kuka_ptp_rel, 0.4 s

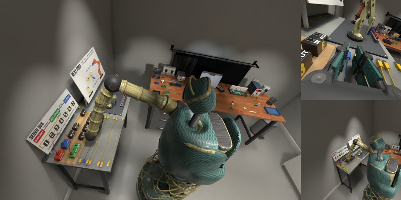R joints 115 2 17 100 -80 -94 -14, 698 -309 35, -8 -96 -25, -100 8 1, 18. Torso joints 664. Base. Camera 402 508 1140, -10 -71 -70, -99 0 15

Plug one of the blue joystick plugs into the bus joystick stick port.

PTP_REL {A1 -0.40, A2 0.61, A3 -1.12, A4 -0.01, A5 -0.52, A6 1.03, A7 0.70}
